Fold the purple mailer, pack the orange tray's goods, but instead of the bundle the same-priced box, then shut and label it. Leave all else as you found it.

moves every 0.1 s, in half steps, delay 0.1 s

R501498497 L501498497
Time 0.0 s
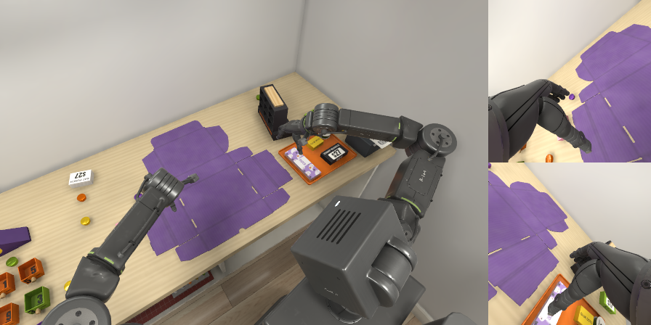C552 R536681413500600500434500575081t513490603i518589604m503590605r489590602l476588586e625647380 L440675358500600500566500425081t513510603i518411604m503410605r489410602l476412586e434625267

R498498497498500501500
R490498492494502506500
R478498483483506514500
R457498470468512525500
R438494459452520536500
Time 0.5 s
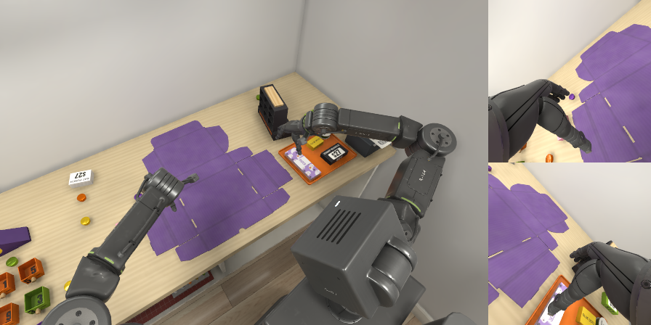C552 R535681412498600497435501576081t513490603i518589604m503590605r489590602l476588586e625647380 L440675358500600500566500425081t513510603i518411604m503410605r489410602l476412586e434625267

R416486447435528546500e471492518
R396474438414536555500e463496524
R380456432392544562500e456500528
R367436436369554567500e447504532
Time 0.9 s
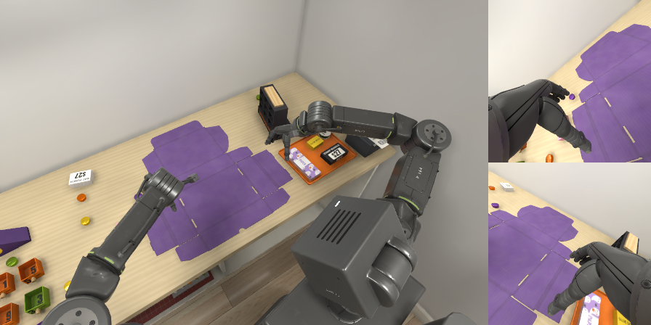C552 R523679404475592469443512582081t513490603i518589604m503590605r489590602l476588586e621645382 L440675358500600500566500425081t513510603i518411604m503410605r489410602l476412586e434625267

R360414444349562568500e441508533
R363390464334566568500e442518532
R372370489323566565500
R387362524314566562500
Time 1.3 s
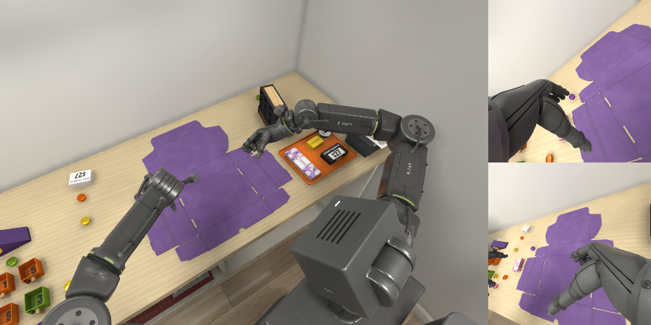C552 R500666394435535433456554572081t513490603i518589604m503590605r489590602l476588586e612646387 L440675358500600500566500425081t513510603i518411604m503410605r489410602l476412586e434625267

R405364563305564558500
R428376603299562557500
R455394638296560556500
R480424662297558553500
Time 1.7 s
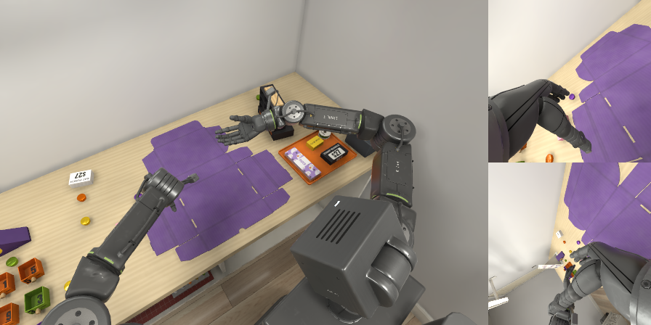C552 R483642401417454468448585511081t513490603i518589604m503590605r489590602l476588586e603650391 L440675358500600500566500425081t513510603i518411604m503410605r489410602l476412586e434625267

R499464674295554550500
R513510669294550546500e463542512
R518556652297544542500e463550509 Le500502504
R522596624301536537500e464556506
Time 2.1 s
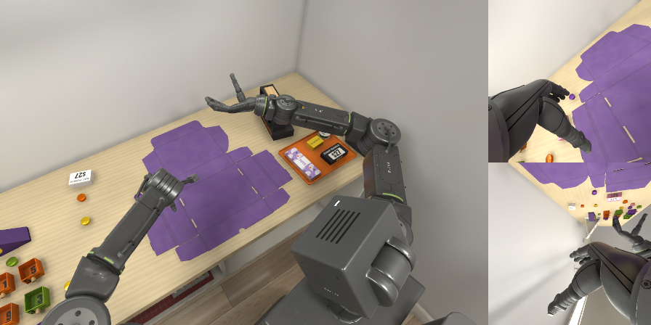C552 R481633430437446556423543454081t513490603i518589604m503590605r489590602l476588586e597656394 L440675358500600500566500425081t513510603i518411604m503410605r489410602l476412586e434625267

R518622588307528533500e467556504
R515632550316522527500e471552502 L501500497
R510630515327516522500e474548500
R504618488342510520500e476546499
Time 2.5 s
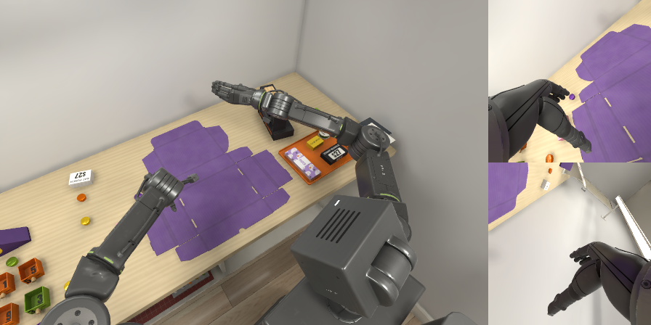C552 R484652449454519587412475459081t513490603i518589604m503590605r489590602l476588586e592664394 L440675358500600500566500425081t513510603i518411604m503410605r489410602l476412586e434625267

R501600468359506516500e482538497
R501580457377502515500e485532498
R500560452396500512500e486530497
R501542457415498509500
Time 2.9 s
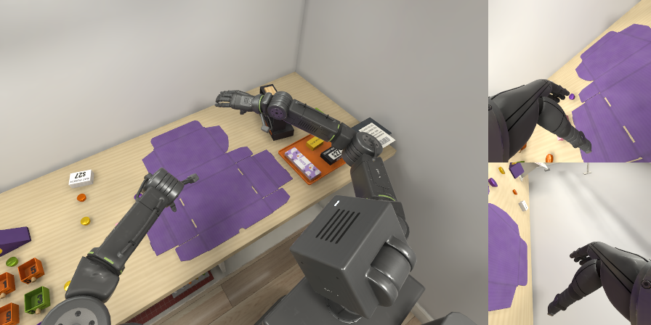C552 R485671445453573549415447497081t513490603i518589604m503590605r489590602l476588586e590670394 L440675358500600500566500425081t513510603i518411604m503410605r489410602l476412586e434625267

R501528464438496506500
R500516474457496504500
hold
hold
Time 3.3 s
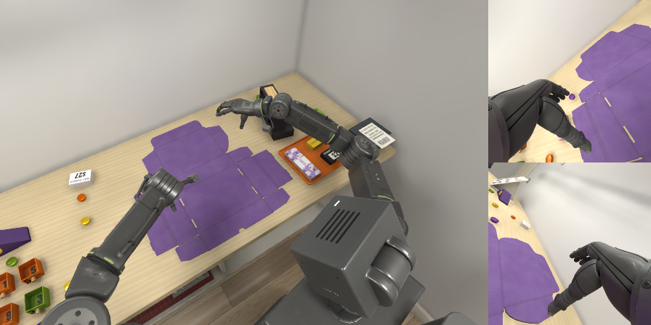C552 R485677438449584516417447518081t513490603i518589604m503590605r489590602l476588586e589674394 L440675358500600500566500425081t513510603i518411604m503410605r489410602l476412586e434625267

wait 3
R501498497
hold
R501496494
hold
hold
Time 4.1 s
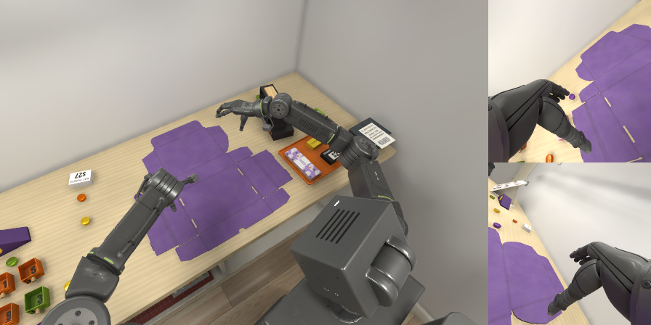C552 R485678437449585513417447520081t513490603i518589604m503590605r489590602l476588586e588674394 L440675358500600500566500425081t513510603i518411604m503410605r489410602l476412586e434625267

hold
hold
R501492497 L501492497
R501480497e496486500 L501480497e499484503
R501462497e496468500 L501462497e499466503
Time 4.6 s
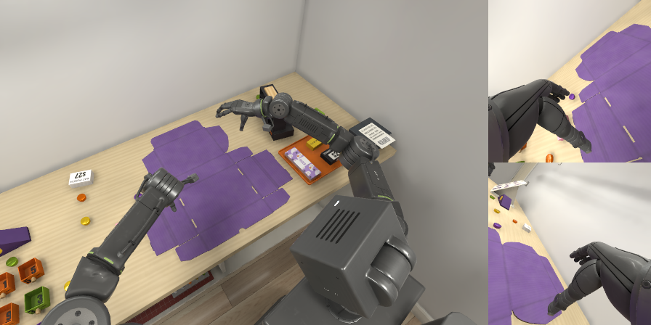C552 R485677437449585513417447520081t513490603i518589604m503590605r489590602l476588586e589674394 L440675358500600500566500425081t513510603i518411604m503410605r489410602l476412586e434625267

R501444497e496450500 L501444497e499450503
R502430496e494440502 L501432497e501442502
R501430497e494440502 L501432497e501442502
R501436497e496442500 L501436497e501444502
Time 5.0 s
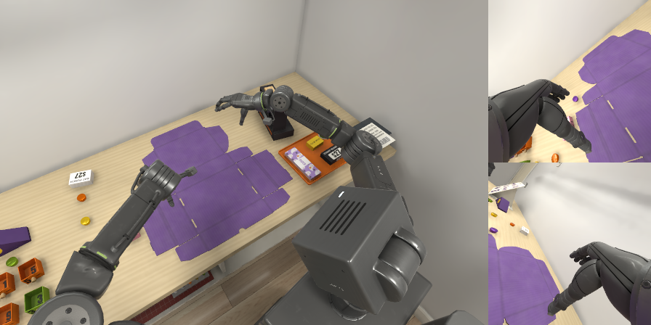C552 R485669437449585513417447520081t513490603i518589604m503590605r489590602l476588586e588667394 L440667358500600500566500425081t513510603i518411604m503410605r489410602l476412586e434618266

R501444497e496446500 L501442497e499446503
R501444497e497444499 L501442497e499444503
R501442497e497444499 L501442497e499442503
R501438497e496442500 L501440497e500442504
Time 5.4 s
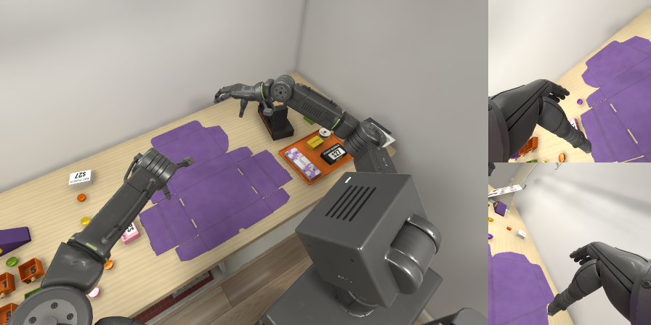C552 R485659437449585513417447520081t513490603i518589604m503590605r489590602l476588586e588658394 L439657358500600500566500425081t513510603i518411604m503410605r489410602l476412586e434609266

R500442496e496444500 L501442497e500444504
R500448496e497446499 L501450497e500448504
R501462497e499456498 L501462497e499456506
hold
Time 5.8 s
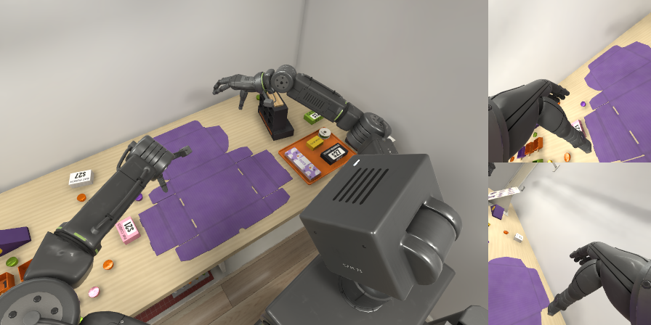C552 R485651437449585513417447520081t513490603i518589604m503590605r489590602l476588586e588649394 L439649358500600500566500425081t513510603i518411604m503410605r489410602l476412586e434600266

hold
R501496497
hold
L501498497
hold
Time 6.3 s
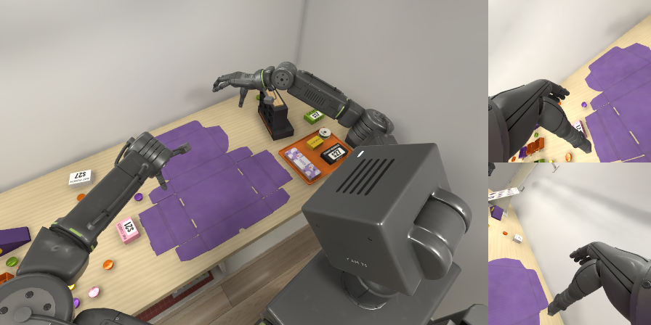C552 R485649437449585513417447520081t513490603i518589604m503590605r489590602l476588586e589646393 L439647358500600500566500425081t513510603i518411604m503410605r489410602l476412586e434596267

hold
B495503491
B486510475
B477518458
B473522450
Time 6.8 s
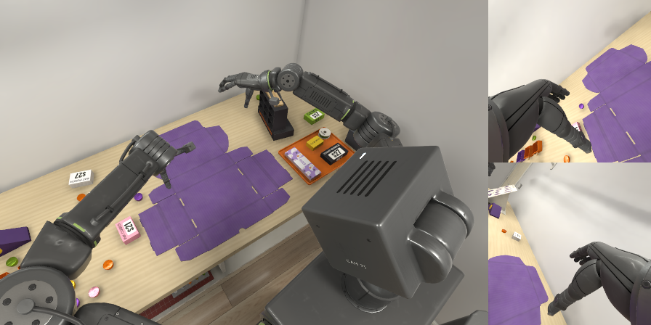C552 R492650437450585514418448524081t513490603i518589604m503590605r489590602l476588586e593646390 L444648360500600499563499422081t513510603i518411604m503410605r489410602l476412586e434596267

B475520454
B483513468
hold
hold
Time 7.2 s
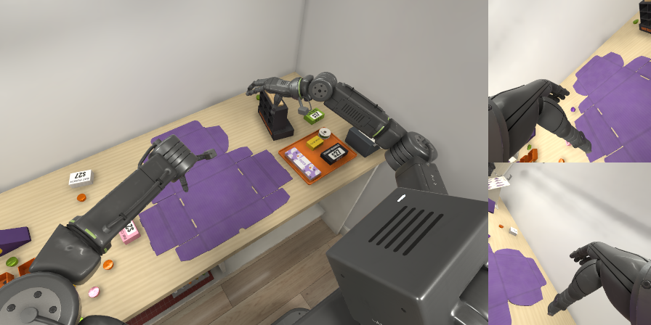C552 R512648428451585521421447532081t513490603i518589604m503590605r489590602l476588586e607646372 L455646357500600500553500416081t513510603i518411604m503410605r489410602l476412586e435596270

hold
hold
hold
hold
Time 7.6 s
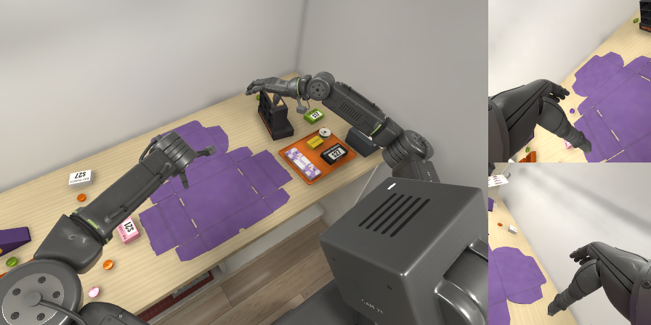C552 R511650431451585520421447532081t513490603i518589604m503590605r489590602l476588586e607646371 L455647360500600500554500416081t513510603i518411604m503410605r489410602l476412586e435597270

hold
hold
hold
hold
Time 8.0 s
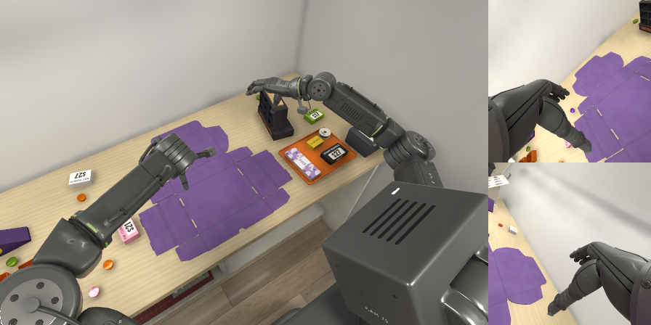C552 R511649430451585520421447532081t513490603i518589604m503590605r489590602l476588586e607646371 L455647359500600500554500416081t513510603i518411604m503410605r489410602l476412586e435597270

hold
R501504494t500501501i500499501m500498500r500498500l500499501 L494504499503502501500t500499500i500501500m500502500r500502500l500501501
R499512498t500507501i500493501m500493500r500493500l500495503 L485514502506506501500t500493501i500507501m500507500r500507500l500505503
R498526501t500511501i500488501m500488500r500488500l500491504 L472528508512512504500t500489501i500512501m500512500r500512500l500509504
